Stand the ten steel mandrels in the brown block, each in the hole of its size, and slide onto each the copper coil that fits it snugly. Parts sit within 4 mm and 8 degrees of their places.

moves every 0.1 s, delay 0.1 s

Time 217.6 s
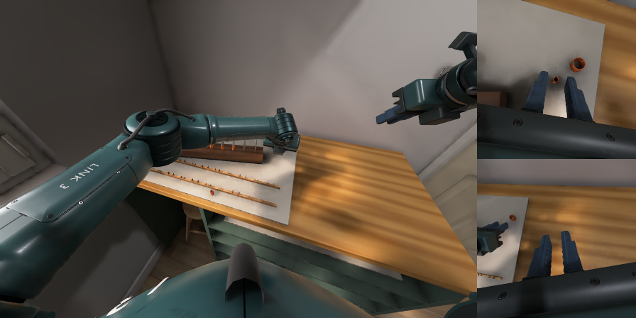C542 R592549339502576565600500498015e635530247 L544600372521579558594500466025e465544310 E501542

L501503502
hold
hold
hold
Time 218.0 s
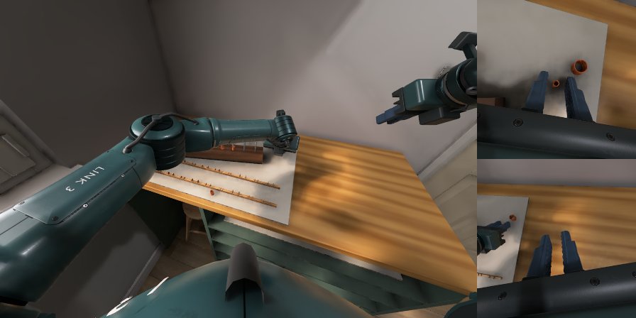C542 R592549339501576565600500498015e635530247 L545602373521579558594500466025e466545310 E501542

L500499500500500500475
hold
hold
hold
hold
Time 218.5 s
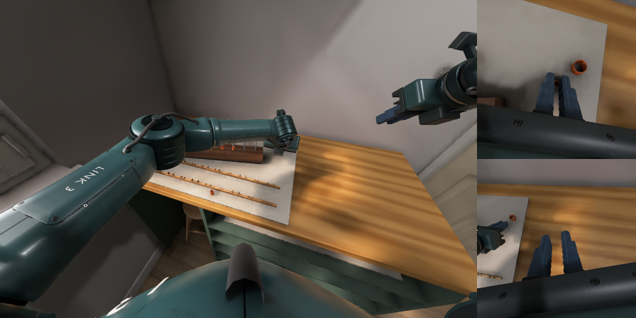C542 R592549339501576565600500498015e635530247 L545601373521579558594500466008e465545310 E501542

hold
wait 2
L499490499
L497479497
L488467491500497500500
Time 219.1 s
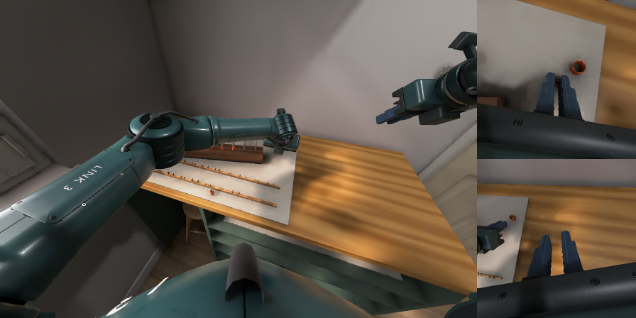C542 R592549339501576565600500498015e635530247 L544597372521579558594500466007e464543310 E501542

L477462484500495500500
L467460476500493500500
L461464471500491500500
L462469472499491500500
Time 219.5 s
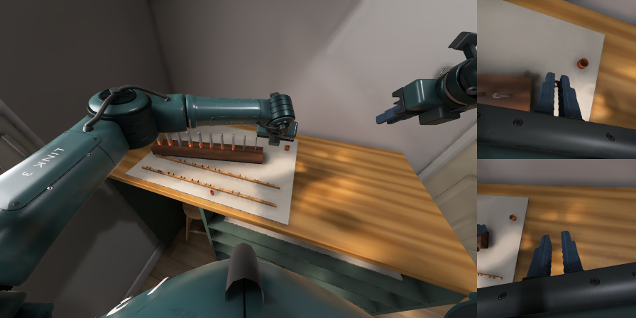C542 R592549339501576565600500498015e635530247 L534584365517578560596500473007e454534312 E501542

L466474476499492500500e470477497
L472480483499494500500
L479487490500495500500
L487496500
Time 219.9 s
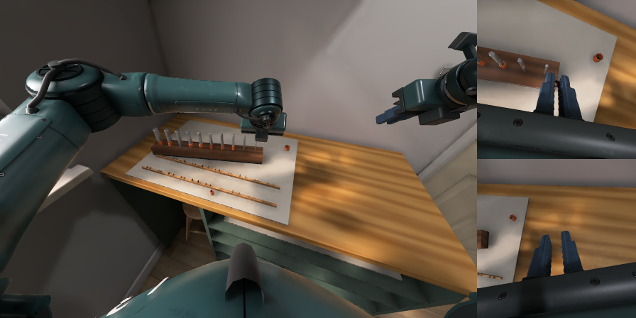C542 R592549339501576565600500498015e635530247 L520573356510579561599500484007e439524311 E501542

L494502507500498501500
L498504507
L500502503
hold
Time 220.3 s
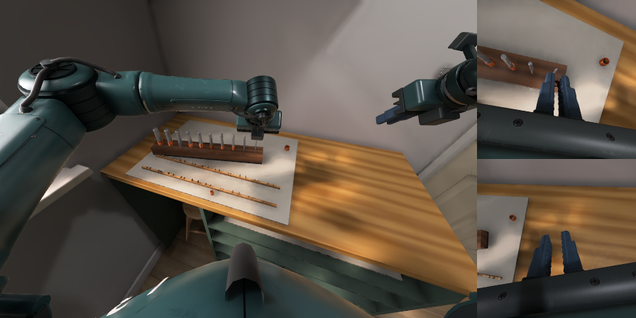C542 R592549339501576565600500498015e635530247 L518574358509579561599500486007e439525311 E501542

hold
L500500506
L501500511
L501501513
L501501512
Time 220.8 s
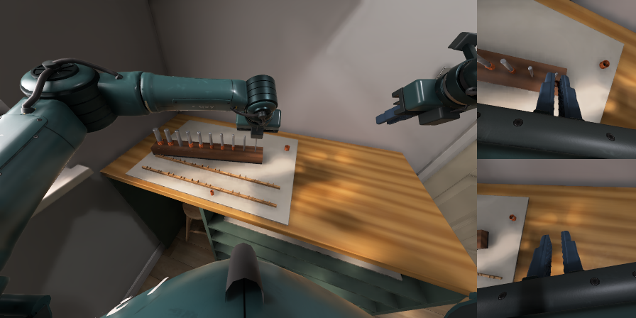C542 R592549339502576565600500498015e635530247 L518574361509579561599500486007e440526311 E501542

L501502509
L501503506
L500504503
L500504501
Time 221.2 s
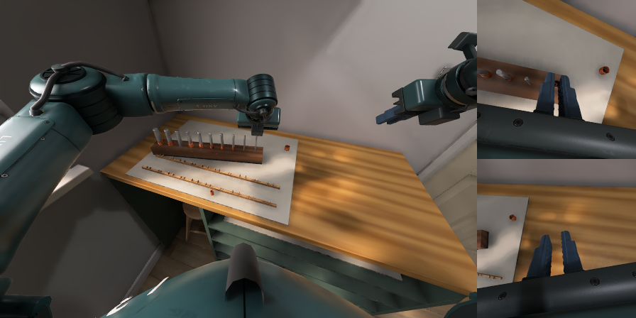C542 R592549339502576565600500498015e635530247 L519575364509579561599500486007e441527311 E501542

L500505500
L500507500
L500509500
L500509500
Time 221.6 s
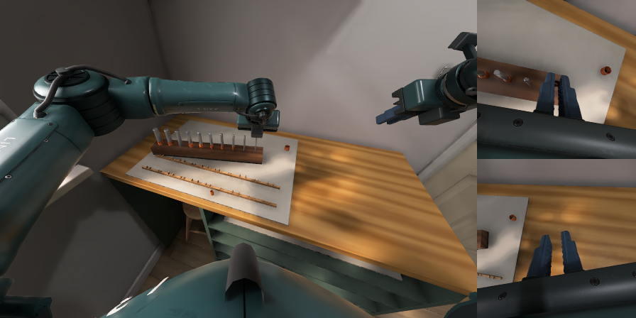C542 R592549339501576565600500498015e635530247 L519577365509579561599500486007e441528311 E501542

L500506500
hold
L500501500
hold
L500501500
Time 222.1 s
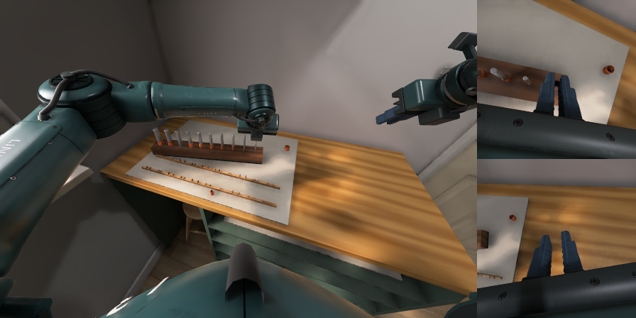C542 R592549339501576565600500498015e635530247 L519579364509579561599500486007e441529311 E501542

L500506500
L500512501
L500518501
L500522500
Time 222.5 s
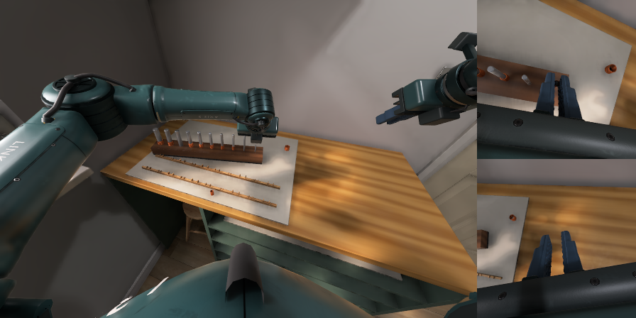C542 R592549339501576565600500498015e635530247 L519583365509579561599500486007e441531312 E501542

L500525500
L500525500
L500522500
L500517500
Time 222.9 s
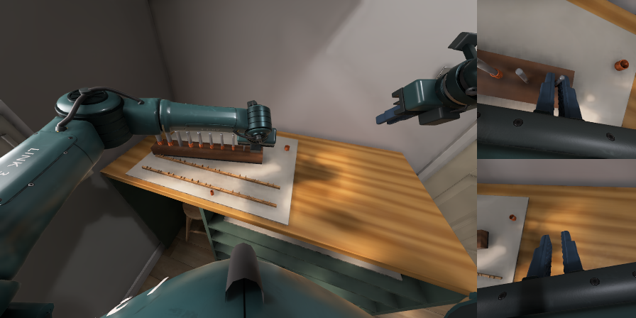C542 R592549339501576565600500498015e635530247 L519592365509579561599500486007e442536312 E501542

L500510500
L500508500
L500506500
L500504500
hold
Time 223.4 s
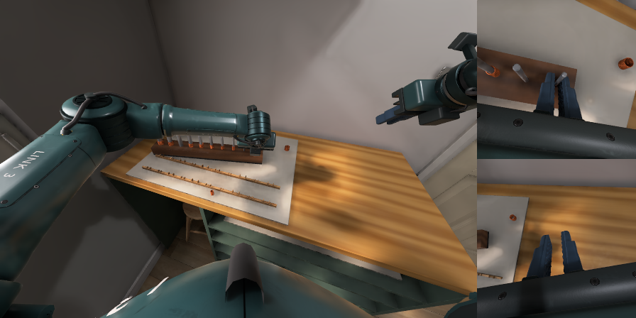C542 R592549339502576565600500498015e635530247 L519593365509578562599500486007e442536313 E501542

hold
L500503500499500500521
hold
hold
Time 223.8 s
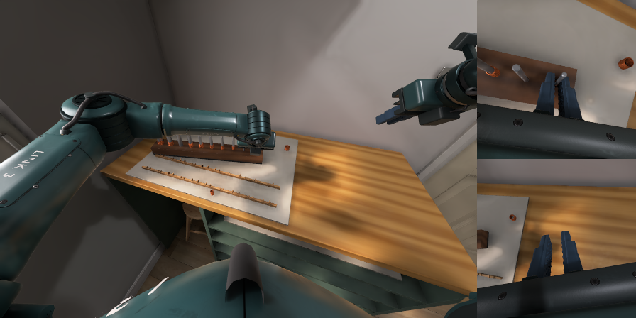C542 R592549339501576565600500498015e635530247 L519594364509579561599500486014e442537312 E501542

hold
L498500500
L498492494
L499482486e493485498
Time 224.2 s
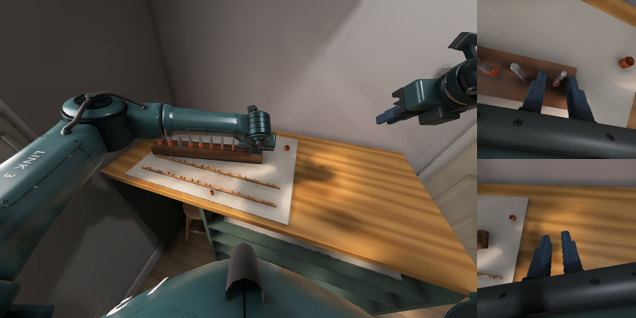C542 R592549339501576565600500498015e635530247 L519594364509579561599500486028e441536312 E501542

L503472481501503499500
L508473482502505500500
L518482492503509500500
L530495502504514499500
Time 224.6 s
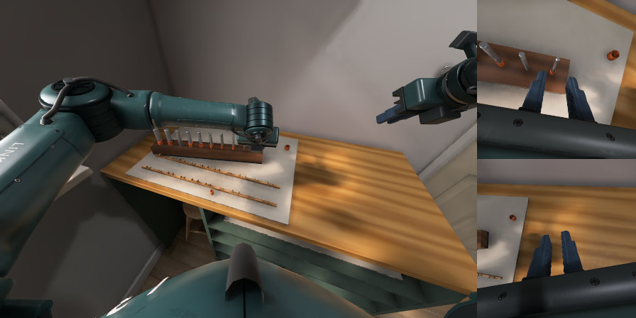C542 R592549339501576565600500498015e635530247 L521583357512577562598500481028e440529312 E501542

L542507514506518498500
L550514520507521497500
L548517521507521497500
L540517520506519497500e522517500
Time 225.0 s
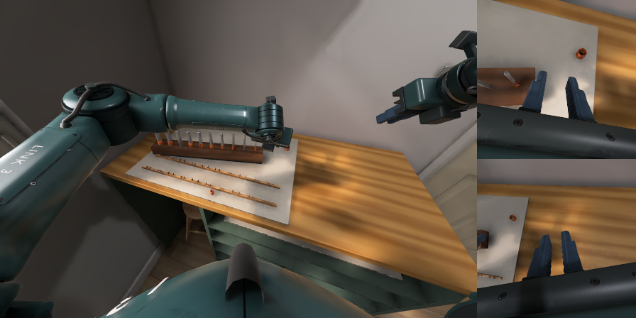C542 R592549339502576565600500498015e635530247 L538586363531572562590500456028e449536312 E501542

L526515517504512498500
L514513513502505498500
L506509507
L502503503
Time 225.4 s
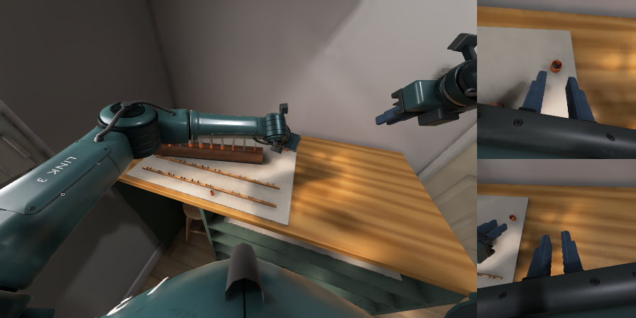C542 R592550339502576565600500498015e635530247 L548593369542568560582500443028e455541312 E501542

hold
hold
L503505505500500500506
L506509510
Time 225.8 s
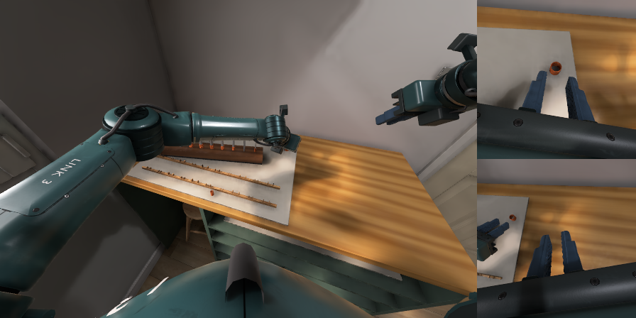C542 R592549339502576565600500498015e635530247 L549593369542568560582500443028e455541312 E501542

L509513513
L509513513
L508514511
L506511510500500501500
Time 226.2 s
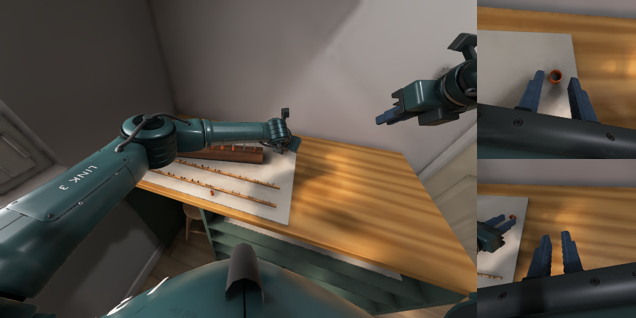C542 R592549339502576565600500498015e635530247 L552598375542568560582499443034e461545311 E501542

L505509507
L503506504
hold
hold
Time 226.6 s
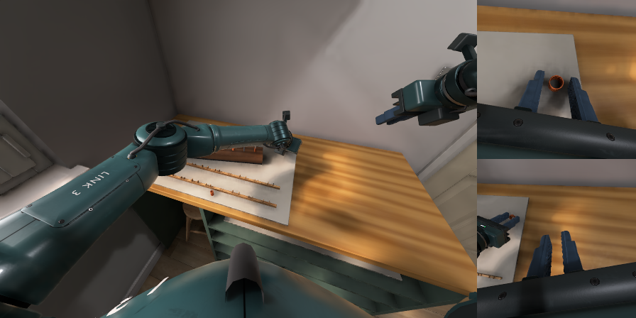C542 R592549339502576565600500498015e635530247 L554602377542568560582500443034e466549309 E501542

hold
L500500500500500500466
hold
hold
hold
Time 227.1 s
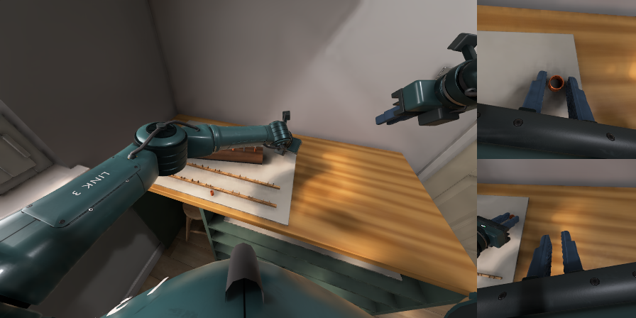C542 R592549339501576565600500498015e635530247 L554602377542568560582500443020e466549309 E501542

hold
hold
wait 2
L498489499
L494478499
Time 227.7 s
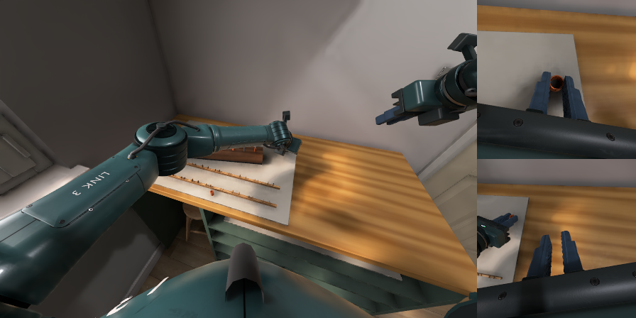C542 R592549339501576565600500498015e635530247 L554602377542568560582500443018e466549309 E501542

L482465498500498499500
L469460496500496499500
L458458494500495500500
L452460492500494500500e452470502
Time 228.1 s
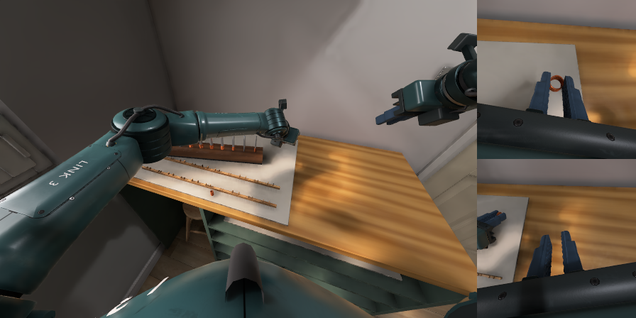C542 R592549339501576565600500498015e635530247 L545587376540568562584500446018e452538312 E501542

L447463492499493500500e451471498
L443466491499493500500e449475494
L441470491500493500500e448479490
L439476490500492500500
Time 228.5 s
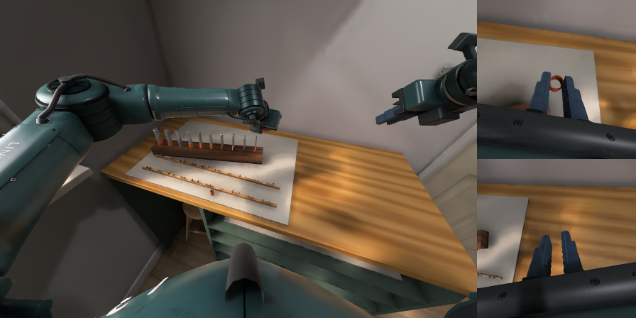C542 R592549339501576565600500498015e635530247 L523572372534568565589499454018e430527310 E501542

L437482490499492501500
L435487490499492501500
L434494490500492500500e450496476
L433500490500492500500
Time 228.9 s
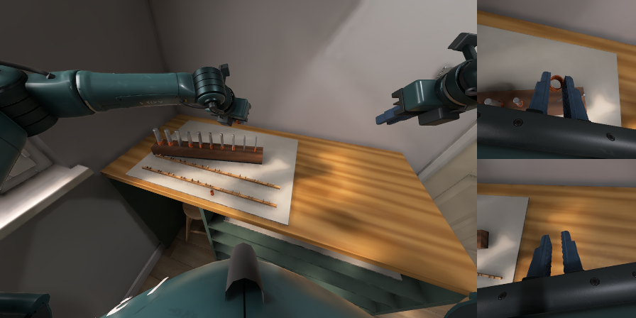C542 R592549339501576565600500498015e635530247 L497565368526568568593500464018e409524302 E501542

L434505490500492500500
L434508490499491501500
L435510490499491501500e459509466
L437511492500492500500e463509464
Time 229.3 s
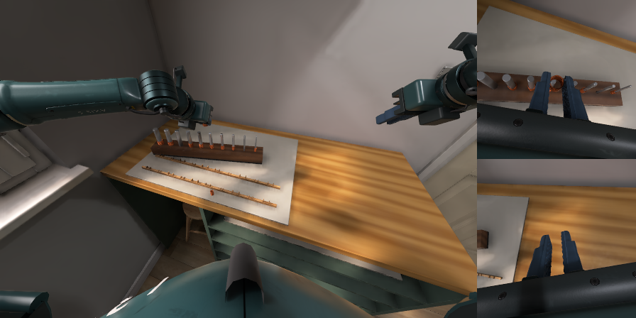C542 R592549339501576565600500498015e635530247 L470567364518568571597500476018e390527289 E501542

L445512496500493500500e470510468
L455513500500495500500e481508476
L471511505500496501500e490505487
L484509508e497506497
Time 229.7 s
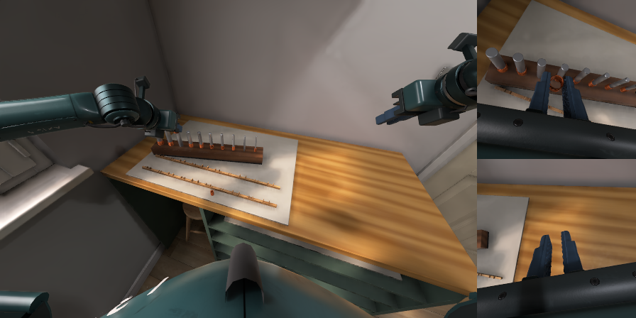C542 R592549339501576565600500498015e635530247 L450571363512568572599500483018e382530279 E501542

L494506506e500503501
hold
L500500501
hold
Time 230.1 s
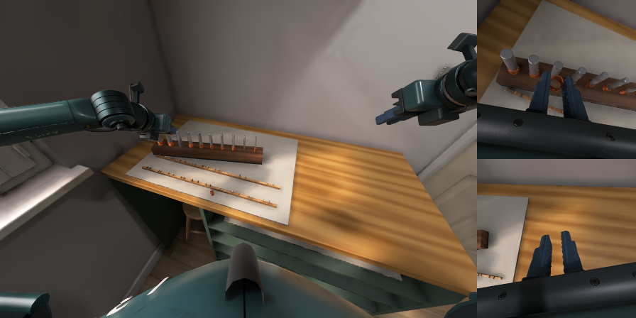C542 R592549339501576565600500498015e635530247 L446574365510568573599500485018e381532278 E501542

L500500502
L502500508
L503500515
L504500518
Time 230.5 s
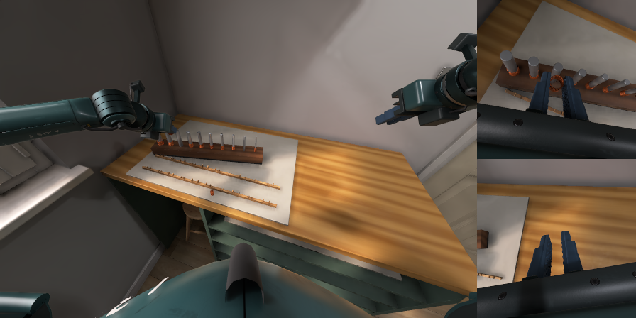C542 R592549339502576565600500498015e635530247 L446574367511568573599500485018e382532279 E501542

L503501517
L502502512
L501503508
L501503504
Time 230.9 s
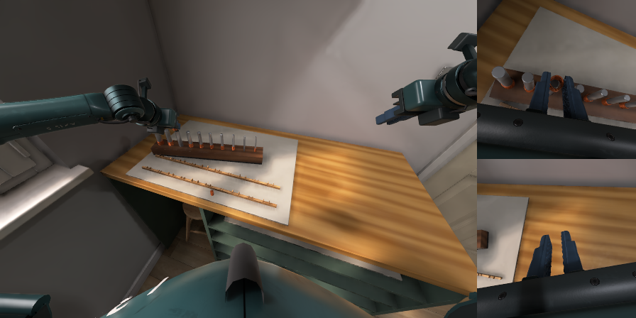C542 R592549339502576565600500498015e635530247 L448574373510568572599500485018e385532283 E501542

L500504502
L500505500
L500507500
L500508500
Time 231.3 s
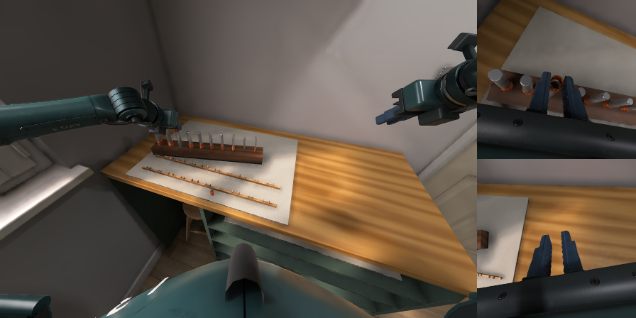C542 R592549339502576565600500498015e635530247 L448576374511568573599500485018e386533284 E501542

L500509500
L500507500
L500505500
hold
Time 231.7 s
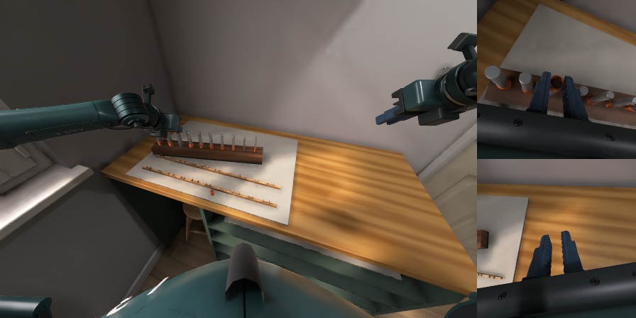C542 R592549339501576565600500498015e635530247 L448578374511568573599500485018e385534285 E501542

hold
L500508500
L500514500
L500521500
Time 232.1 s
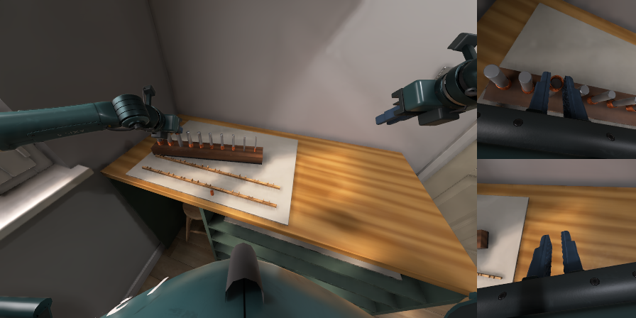C542 R592549339501576565600500498015e635530247 L448580374511567573599500485018e385534285 E501542

L500525500e502506503
L500528500
L500528500
L500525500
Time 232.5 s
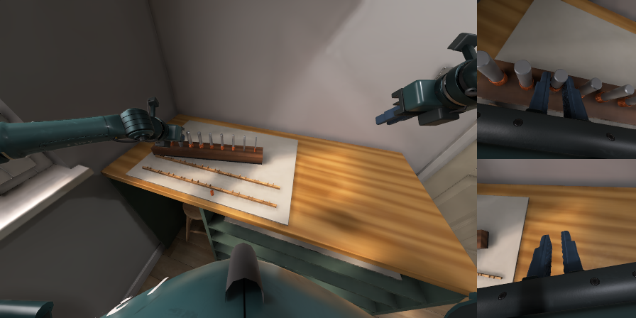C542 R592549339501576565600500498015e635530247 L448588375511567573599500485018e386536285 E501542

L500520500
L501513500499500500500
hold
L500506500
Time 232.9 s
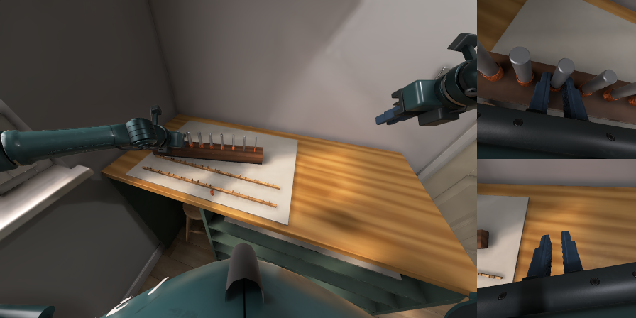C542 R592549339501576565600500498015e635531247 L448593375511567573599500486018e386540286 E501542

L500503500
hold
hold
L501502500499500500510
